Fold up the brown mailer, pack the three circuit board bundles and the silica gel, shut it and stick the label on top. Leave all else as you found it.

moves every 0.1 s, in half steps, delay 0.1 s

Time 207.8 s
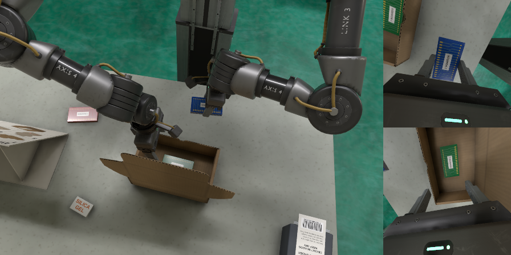C564 R476706340517598497486500401084e408609353 L515707367482598502511500599055e573627325

R394500565500484500500e397486558 L447496402500512500500
R395500567502486500500e400484565 L447496402499512502500e484476485
R394502565502486500500e406482570 L446496404499512502500e479482491
R390506565500484500500e410482579 L446498404498512500500
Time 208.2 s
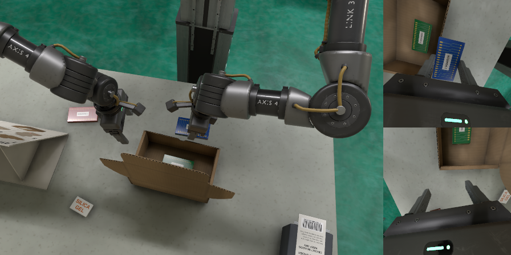C564 R456706352517598499496499400084e391606363 L506707348483598504519499598055e571621322

R390512564500484500500e418484586 L453498417
R394520563502486500500e428488587 L466498436
R400534561500486500500e440494584 L483498465
R406542555500488500500
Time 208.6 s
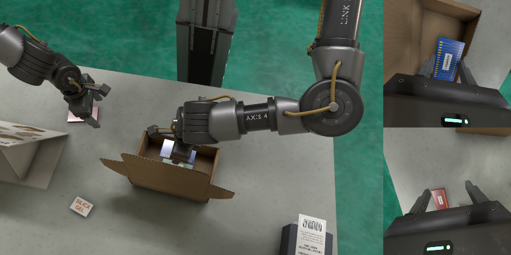C564 R431709365518598501508500400084e372603381 L496707330483598505524500597055e564617320

R421540548500492502500
R439532537
R465518519
R487506505
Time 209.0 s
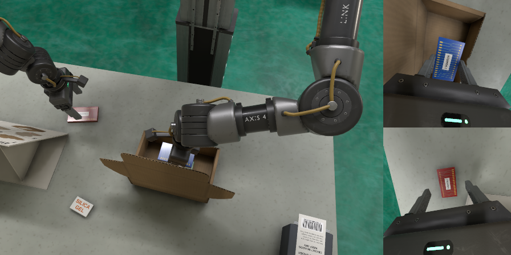C564 R414717376517599502514500401084e365603395 L495707329483598504524500597055e564617319

hold
hold
hold
hold
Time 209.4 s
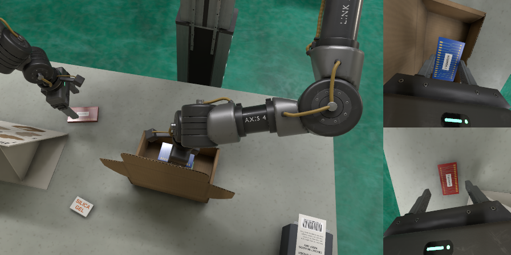C564 R412718376517599502514500401084e364603396 L495707329483598504524500597055e564617319

R505542497500510500500 L500538500
R509582496500518500500 L500578498500502500500
R506578499500514500500 L502596500
R501550498500506500460 L502590500
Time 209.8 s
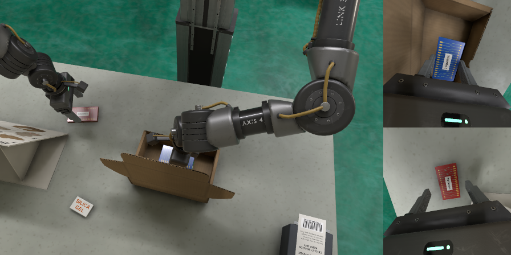C564 R413727376517599502508500400084e367610395 L495715329483598504524500597055e563621322

R500524500 L502564501
L500536502500500500514
L500516502500500500511
hold
